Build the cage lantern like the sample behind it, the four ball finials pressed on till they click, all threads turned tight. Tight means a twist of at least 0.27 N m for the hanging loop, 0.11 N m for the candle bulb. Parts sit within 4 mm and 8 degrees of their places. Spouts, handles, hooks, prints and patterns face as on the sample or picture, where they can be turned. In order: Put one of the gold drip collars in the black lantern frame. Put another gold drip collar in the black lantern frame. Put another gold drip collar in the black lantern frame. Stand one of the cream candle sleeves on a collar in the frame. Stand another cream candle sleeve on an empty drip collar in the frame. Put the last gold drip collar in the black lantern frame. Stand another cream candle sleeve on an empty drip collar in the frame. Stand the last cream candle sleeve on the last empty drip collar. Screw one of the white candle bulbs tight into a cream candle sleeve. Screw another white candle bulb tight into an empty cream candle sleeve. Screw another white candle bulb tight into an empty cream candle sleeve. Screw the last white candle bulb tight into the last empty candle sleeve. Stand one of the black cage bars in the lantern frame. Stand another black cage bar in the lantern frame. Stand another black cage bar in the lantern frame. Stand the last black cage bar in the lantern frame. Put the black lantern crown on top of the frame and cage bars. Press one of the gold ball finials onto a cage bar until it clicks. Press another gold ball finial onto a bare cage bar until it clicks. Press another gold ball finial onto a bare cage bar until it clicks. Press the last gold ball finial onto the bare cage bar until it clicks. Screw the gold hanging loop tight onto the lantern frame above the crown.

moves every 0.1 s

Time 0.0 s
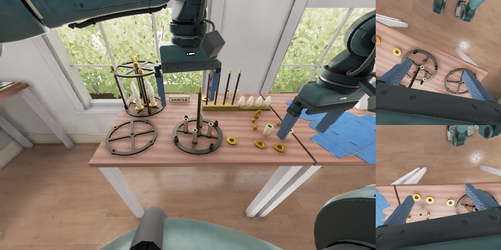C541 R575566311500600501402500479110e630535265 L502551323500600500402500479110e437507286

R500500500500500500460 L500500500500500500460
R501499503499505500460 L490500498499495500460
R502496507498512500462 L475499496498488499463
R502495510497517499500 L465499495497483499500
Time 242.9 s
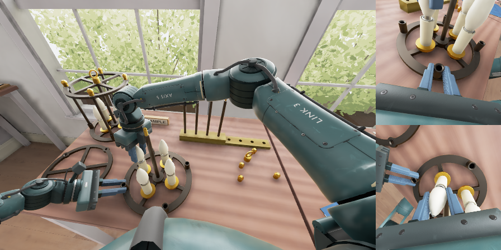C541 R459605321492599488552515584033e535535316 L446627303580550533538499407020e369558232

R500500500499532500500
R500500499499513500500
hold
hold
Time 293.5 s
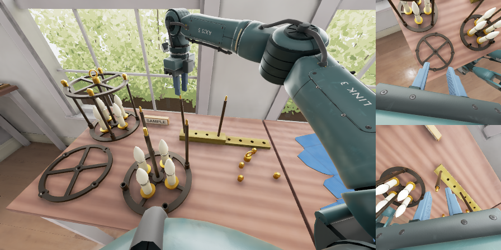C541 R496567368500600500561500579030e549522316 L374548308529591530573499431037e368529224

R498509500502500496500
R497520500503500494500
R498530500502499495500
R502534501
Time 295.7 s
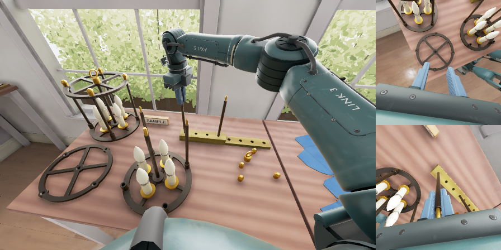C541 R496578369506600503560494580011e548526317 L374548308529591530573499431037e368529224

R500472501
R500471498
R505470488
R512470475500499501500
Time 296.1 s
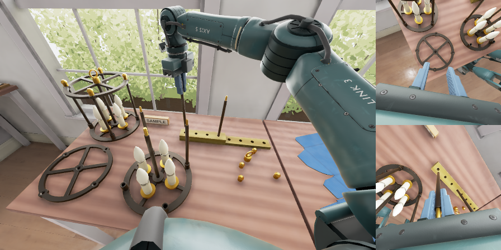C541 R498564365506600503560494580011e549520315 L374548308530591530573499431037e369529224

R518478462499499501500e542479494
R522488453498500501500e547483492
R522495448497501500500e545488491
R520498447497501500500
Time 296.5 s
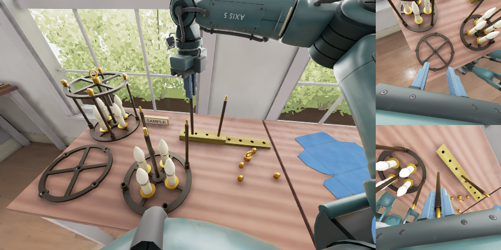C541 R506559346505600502560495580011e567513312 L374548308530591530572499431037e368529224

R517501445497501500500
R513504445
R502505445498501500500
R491506445498501501500
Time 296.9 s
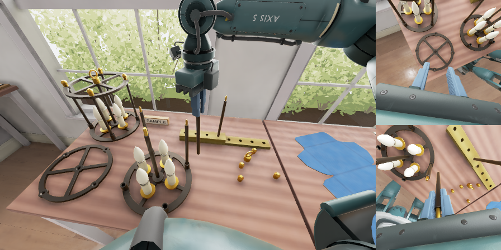C541 R509561323505600501560497580011e579511309 L374548308530591530573499431037e368529224

R481507448e490491498
R474506451499501501500e479488500
R468506453e470488501
R466507455499500502500e466489501
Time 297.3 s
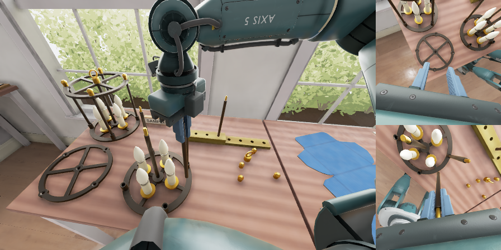C541 R499563304504600500561498579011e572506308 L374548308529591530573499431037e368529224

R465509457
R467512459500500502500
R476518470
R486520483
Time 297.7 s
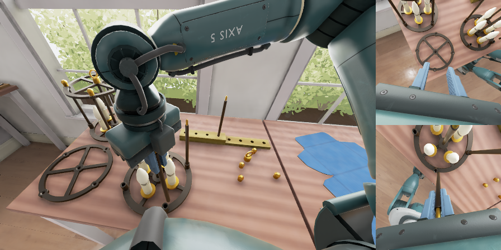C541 R486568288501600500561499579011e556504309 L374548309530591530573499431037e369529225

R495515493499499501500
hold
R500500500500500501500
hold
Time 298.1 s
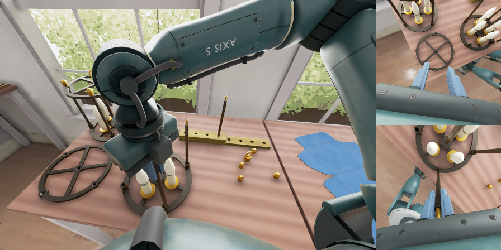C541 R485572286500600500561500580011e554505309 L374548308529591530573499431037e368529224

hold
R497504502
R495508504
R496510503
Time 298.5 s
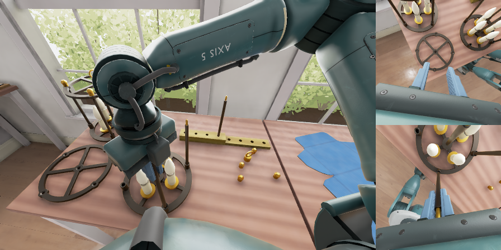C541 R484574287500600500560500580011e553506310 L374548308529591530573499431037e368529224

R499510502
R501514500
R501517500
R500516500
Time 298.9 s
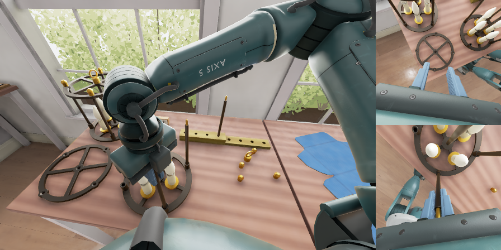C541 R483580288500600500561500580011e552508311 L374548308529591530573499431037e368529224

R500512500
R500506500
R500502500
hold
hold
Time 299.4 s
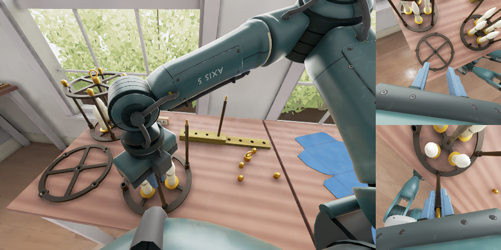C541 R483583288500600500561500580011e551510312 L374548308529591530573499431037e368529224

R500500500500500500519
hold
hold
hold
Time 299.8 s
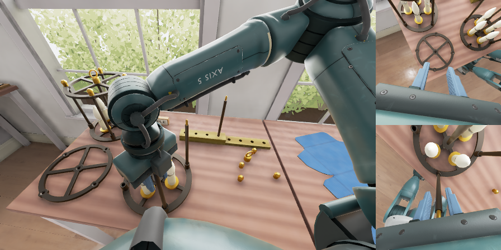C541 R483583288500600500561500580030e551510312 L374548308529591530573499431037e368529224

hold
hold
R500497500
R500485500
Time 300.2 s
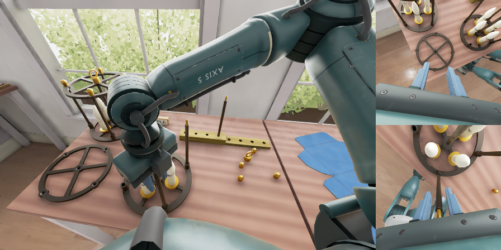C541 R483582287500600500561500580030e551510312 L374548308530591530573499431037e368529224

R500470501
R501458503
R504453508500499500500
R513458520500497500500
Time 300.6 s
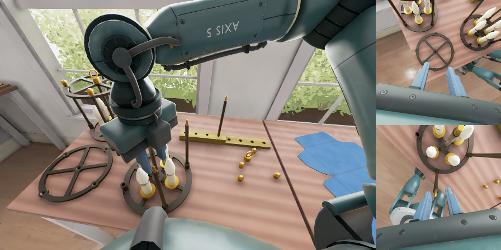C541 R485564290500600500559500580030e556504309 L374548308530591530573499431037e369529225

R521468531500495500500
R527482540500494500500
R530494543500494500500e534510501
R531501545500494500500
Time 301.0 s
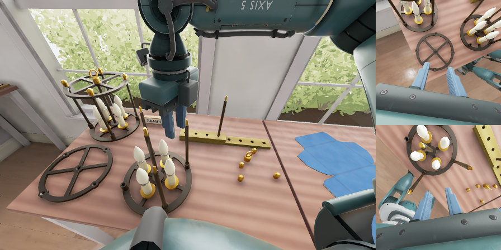C541 R497557307500600500553500585030e570506309 L374548308530591530573499431037e368529224

R531503545500494500500
R531504545501495500500
R531503545501495500500
R531501544500495500500
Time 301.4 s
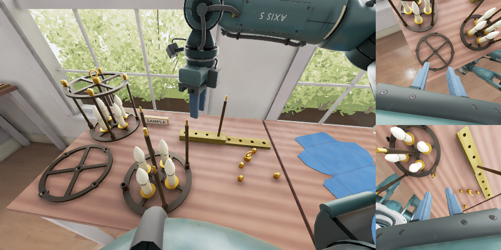C541 R509559324499600500547500588030e581513309 L374548308530591530573499431037e368529224

R531500544500495500500
R532499545501495499500
R532499545501493499500
R532501544501490500500e507505499
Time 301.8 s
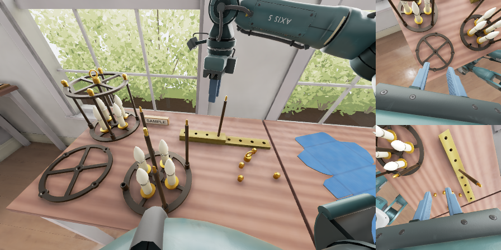C541 R523558343500600500539501592030e587518308 L374548308530591530573499431037e368529224

R532503543501488500500
R532506543501485500500
R531511540501484499500
R522517530501487499500
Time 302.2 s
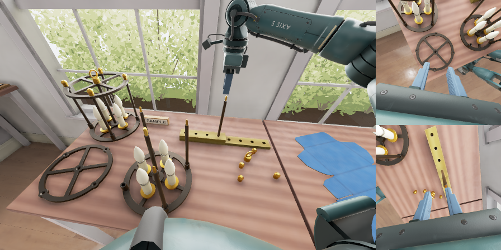C541 R538562362500600500518500598030e588521309 L374548308529591530573499431037e368529224

R512520516501492500500
R504514506
hold
R499500500
hold
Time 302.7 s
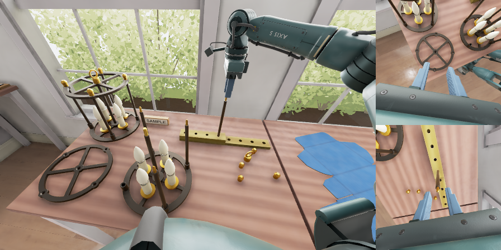C541 R540567365500600500513500599030e589524310 L374548308529591530573499431037e368529224

hold
hold
R499512500
R499525499
R500532499499500500500
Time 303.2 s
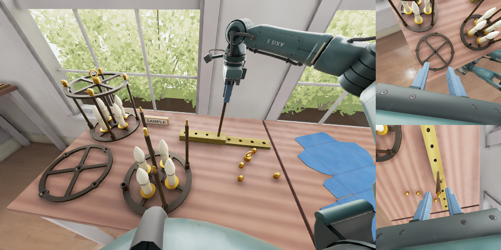C541 R540574365500600500513500599030e590526310 L374548308530591530573499431037e368529224

R500532500
R500530500
R500524500
R500513500
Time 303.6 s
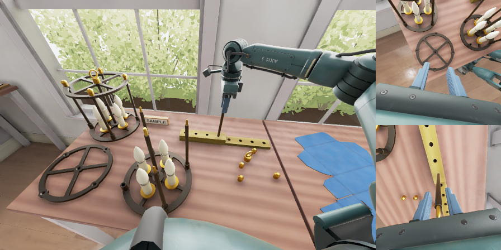C541 R540585365500600500513500599030e591532311 L374548308529591530573499431037e368529224

hold
R500500500
hold
R500500500500500500476
hold
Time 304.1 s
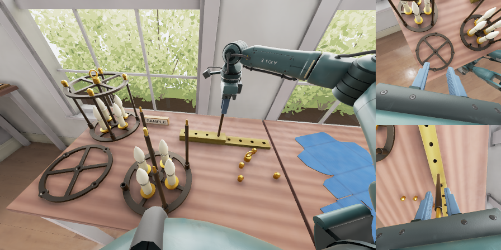C541 R540586365500600500513500599022e591532311 L374548308529591530573499431037e368529224

hold
hold
hold
hold
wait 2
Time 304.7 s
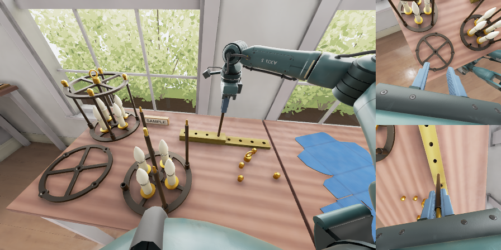C541 R540586365500600500513500599011e591532311 L374548308529591530573499431037e368529224

R500488500
R500477500
R500471500e497484498
R500472500e496484498
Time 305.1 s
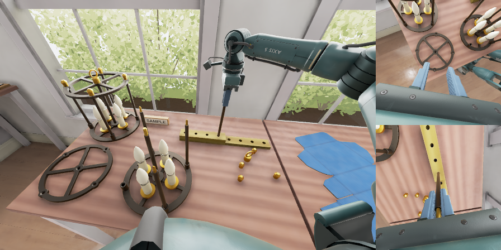C541 R540576365500600500513500599011e590528310 L374548308529591530573499431037e368529224

R500471501e496488499
R498469499e495488499
R487467494500499500500
R473465489
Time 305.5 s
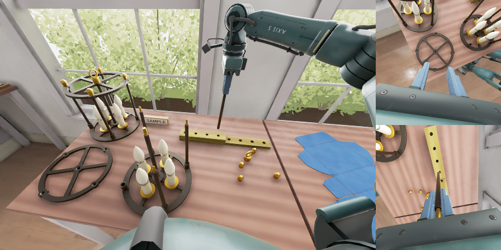C541 R536563363500600500512500599011e587522310 L374548308529591530573499431037e368529224

R462469484500499501500
R455474480
R452479478500499501500
R451480478
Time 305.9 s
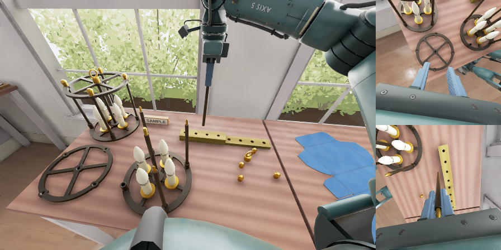C541 R517552355499600500511500599011e577516312 L374548308529591530573499431037e368529224

R452481477500500501500
R452481476501500502500
R453482474e469484497
R454483472
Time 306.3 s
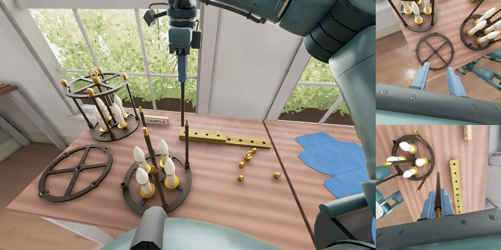C541 R497544344497600501510500599011e564510312 L374548308529591530573499431037e368529224

R455485469
R457487466
R459491463
R459496462
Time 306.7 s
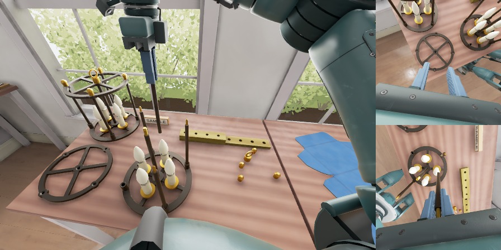C541 R480539331497600501510500599011e550505309 L374548308529591530573499431037e368529224

R458503463
R457508465
R457513467500500499500
R458518469500500498500
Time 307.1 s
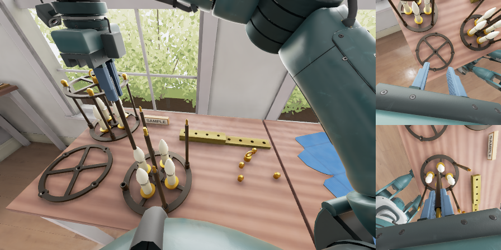C541 R462542316498600501510500599011e534505305 L374548308529591530573499431037e368529224

R461527472
R466535477500501499500e470511492
R474543482e477515496
R482548487500501500500e485519501
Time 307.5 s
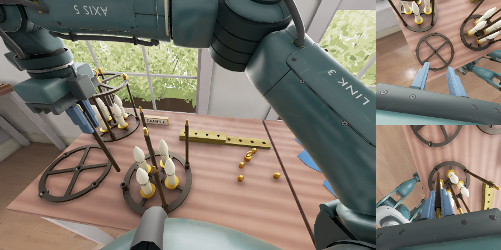C541 R446559305500600501511499599011e520510302 L374548308529591530573499431037e369529225

R491544493e493518505
R497534497499501500500
R500519499
R501506500500500500500
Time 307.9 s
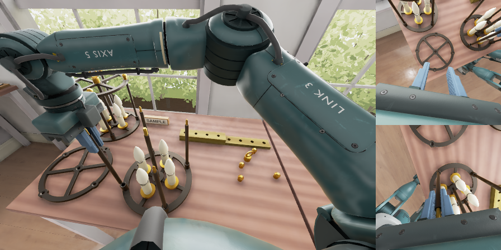C541 R444571304500600500513500599011e518516304 L374548308529591530573499431037e368529224

hold
hold
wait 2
R502505500
R504510499499500500500
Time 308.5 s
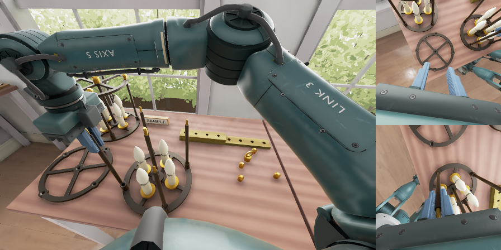C541 R444571304500600500512500599011e519516304 L374548308530591530573499431037e368529224

R504511500
R502510500
R500514500
R500518500
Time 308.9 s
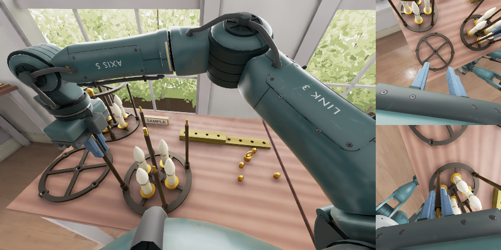C541 R445577304500600500513500599011e520518305 L374548308530591530573499431037e368529224

R501517499
R501513499
hold
R500502500
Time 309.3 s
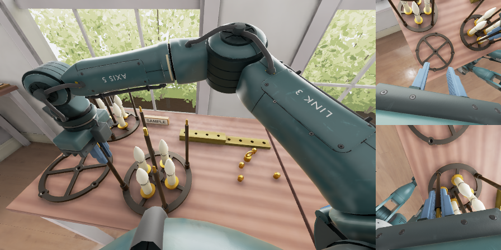C541 R445583304500600500513500599011e520521306 L374548308529591530573499431037e368529224

hold
hold
R501501499500500500513 L503513505497500503518
L506526510494499506500
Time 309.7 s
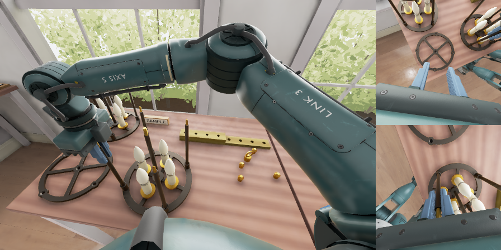C541 R446583304500600500513500599015e520521307 L375549309528592529573499431043e369529225

L509538514491499508500
R499497501 L510544515490498509500
R499485500 L511548513491498508500
R502472500 L510549511493498507500
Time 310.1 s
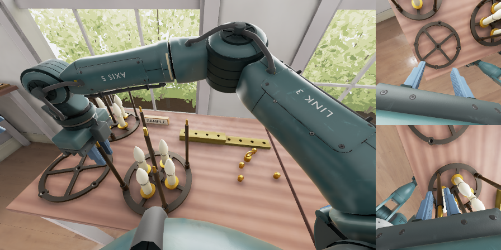C541 R445581304500600500513500599024e520520306 L379568315516597516574499433055e369530232

R512464502500501503500 L510549509495498505500e502504513
R524464504500501505500 L511549508496498504500e502505513
R537471506500502506500 L511548509496498504500e503506515
R545479506501503506500 L511549509496498504500e504508519
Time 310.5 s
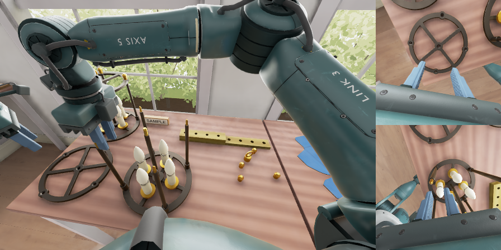C541 R455566305493600500514501599024e533512309 L383589319509599509576499435055e371532239

R549484507501503505500 L512548510496496504500e506508523
R550486509500503505500 L512547510496495504500e507509523
R550488511500503504500 L510548508496495504500e508512524
R550489513500503504500 L508547507496495503500e509512523
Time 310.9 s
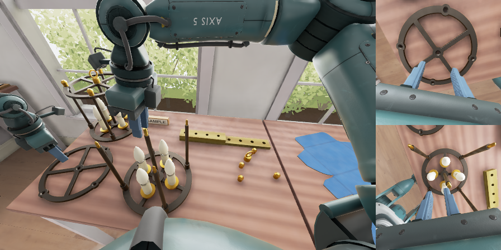C541 R476560309485599503519500598024e558509312 L388610323503600503580500440055e373536249

R549491516500502503500 L505540504497496502500
R549492518500502503500 L502529502498498502500
R549493519500501503500 L500516500499499501500
R548493520501501503500 L500505500
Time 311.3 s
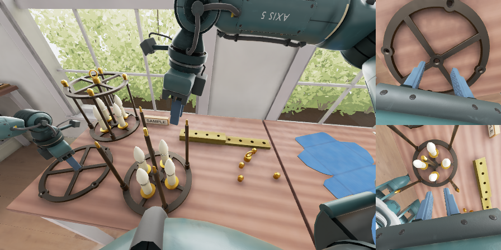C541 R498556316480598504522501598024e582513309 L390623323500600499582500443055e376540255

R548494521501501503500
R548495523501501503500e543513481
R547496523501501503500e538513480
R547495523501501503500e535514479
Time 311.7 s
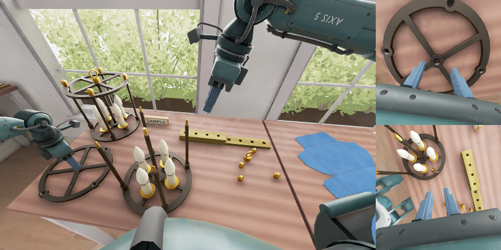C541 R518554326475597506523500597024e601519301 L390623324500600500582500443055e376540255

R547495523501501503500e530514480
R548495523501501503500
R548495522501501503500
R548495522501502503500
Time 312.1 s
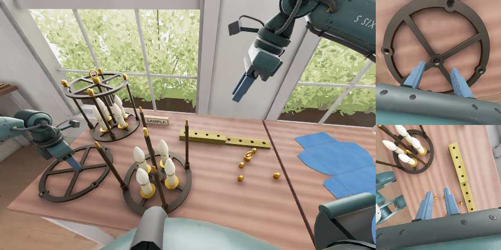C541 R539552335470595507524500597024e613526292 L390623324500600500582500443055e376540255

R548495521501502503500
R549495520501501503500
R550495519501502503500
R549494519501503503500
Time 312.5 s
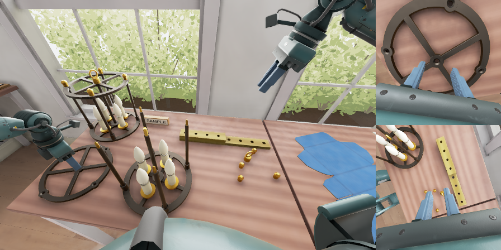C541 R561550343465593509527500596024e620531285 L390623324500600500582500443055e376540255

R549494519502505503500
R547496518502507503500e507501489
R541497515502508503500
R531497511501507503500
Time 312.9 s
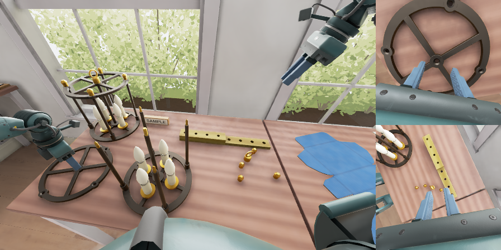C541 R580548350461591515535500594024e623532280 L390623324500600500582500443055e376540255

R517498507501505501500
hold
hold
hold
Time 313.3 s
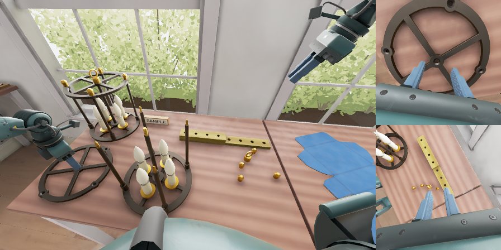C541 R585548352461591517539500592024e624532279 L390623324500600500582500443055e376540255

L499511501500499500500
L498521503
L498525502
L500521501
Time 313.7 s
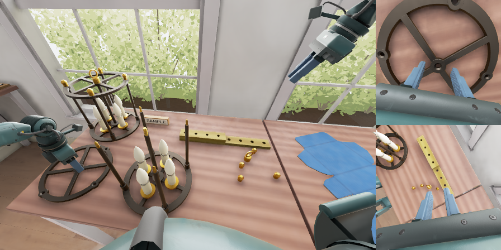C541 R585548352461591517539500592024e624532279 L389630324500600500583499444055e377544257

L500512500
hold
hold
hold
L500500500500500500474
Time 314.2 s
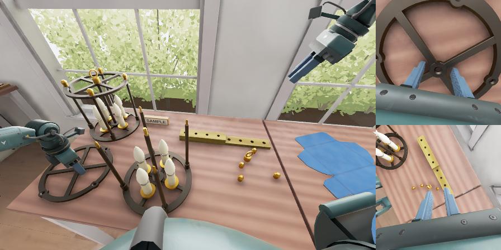C541 R585548352461591517539500592024e624532279 L389633324500600500583500444055e378545258

hold
hold
hold
hold
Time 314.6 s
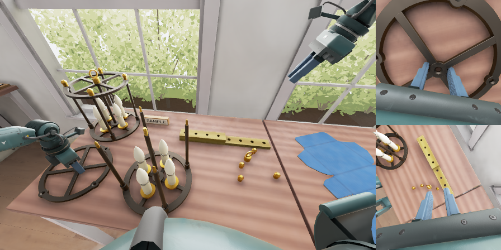C541 R585548352461591517539500592024e624532279 L389633324500600500583500444040e378545258

hold
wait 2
L501484499500501500500
L503467498500503500500
L506452496501505500500
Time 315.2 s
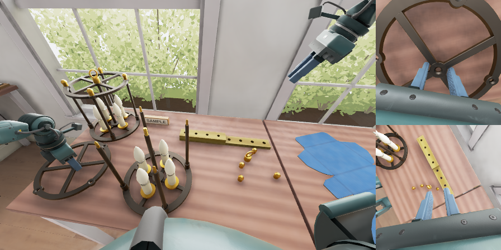C541 R585548352461591517539500592024e624532279 L390624323500600500581500441039e377542256

L509446492501506500500e493477484
L509444491500507500500e495476485
L510445491500507500500e496480486
L511446490500506500500e497482487
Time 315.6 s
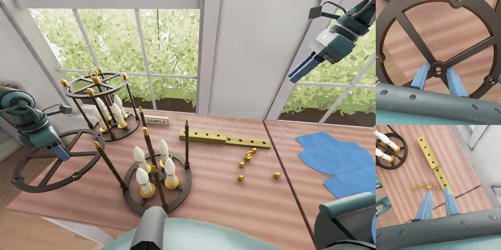C541 R585547352461591517539500592024e624533279 L394602320500600500575500434039e374533249

L511444490500506500500e498482488
L512445490500506500500e500483491
L514446491500506500500e502483494
L518447492500506499500e504482498
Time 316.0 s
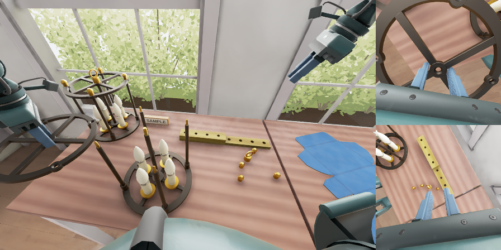C541 R585547352461591517539500592024e624532279 L399579316500600501569500427039e374526245

L522448493500507499500e505482500
L528453494500507500500e508481505
L535458495500506500500e511480509
L543467498500506500500e514480515
